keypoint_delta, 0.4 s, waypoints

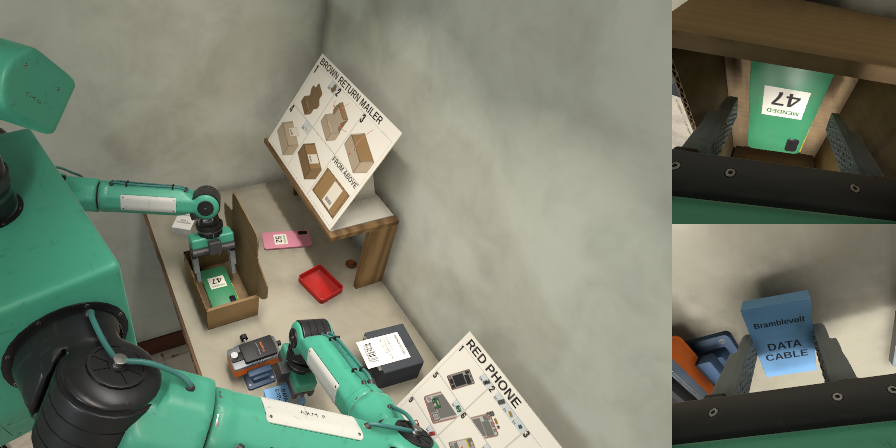R 27 1064 591, -18 98 -8, 36 -1 -93, 52. L -190 1055 928, 14 95 -29, 90 0 44, 83. Camera 1106, 9 67 74, 99 -13 0

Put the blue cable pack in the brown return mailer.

R463428537532503506488501517 L458442504508495498503506510
